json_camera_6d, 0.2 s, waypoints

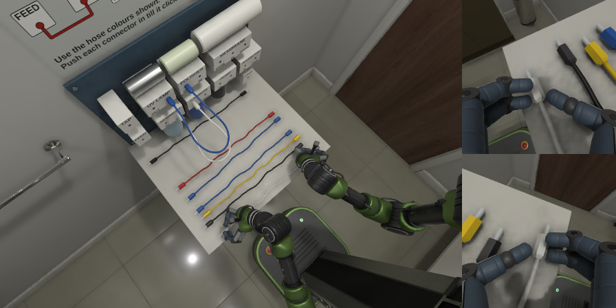R 340 -12 1035, 45 -33 83, 87 37 -33, 15, tips 0 -17 129, 12 16 130, -12 15 130. L -23 285 938, -66 50 56, -23 -84 48, 15, tips 0 17 129, 12 -15 131, -12 -15 131. Base. Camera 991, 2 -29 -96
{"right": {"position": [0.340, -0.012, 1.035], "rotation": [0.198, -0.872, -0.447, 0.871, 0.366, -0.327], "gripper": 0.015, "thumb": [0.000, -0.017, 0.129], "index": [0.012, 0.016, 0.130], "middle": [-0.012, 0.015, 0.130]}, "left": {"position": [-0.023, 0.285, 0.938], "rotation": [-0.718, -0.185, -0.671, -0.234, -0.844, 0.484], "gripper": 0.015, "thumb": [0.000, 0.017, 0.129], "index": [0.012, -0.015, 0.131], "middle": [-0.012, -0.015, 0.131]}, "base": [0.000, 0.000, 0.000]}

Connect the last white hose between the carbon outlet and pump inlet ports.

{"right": {"position": [0.340, -0.011, 1.038], "rotation": [0.198, -0.872, -0.448, 0.872, 0.365, -0.326], "gripper": 0.016, "thumb": [0.000, -0.017, 0.130], "index": [0.012, 0.016, 0.130], "middle": [-0.012, 0.015, 0.130]}, "left": {"position": [-0.022, 0.286, 0.942], "rotation": [-0.718, -0.186, -0.671, -0.233, -0.844, 0.483], "gripper": 0.015, "thumb": [0.000, 0.017, 0.129], "index": [0.012, -0.015, 0.131], "middle": [-0.012, -0.015, 0.131]}, "base": [0.000, 0.000, 0.000]}
